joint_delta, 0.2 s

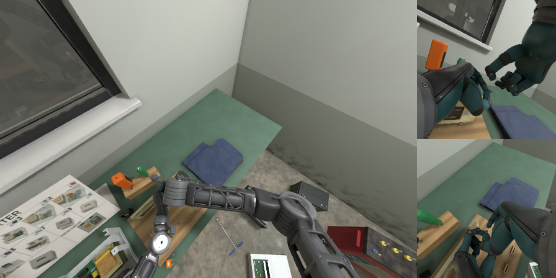R joints 52 1 -88 100 33 -86 124, 338 203 180, -25 48 -84, 87 -27 -41, 7, tips 17 31 106, 18 63 107, 6 44 74, -10 40 66. L joints -50 0 -11 121 58 28 -3, 345 208 150, 87 -27 -41, -43 -83 -36, 0, tips 18 -38 106, 20 -52 107, 7 -45 65, -10 -42 58. Torso joints 480. Base. Head 11 59. Camera 227 13 829, 51 10 -86, 20 -98 0

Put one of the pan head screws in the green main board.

R494505496489500513488497t500502499i500498500m499500501r500500500 L500500500500500500500501t500497499i501504498m500500500r500500500 B500500500 E500500
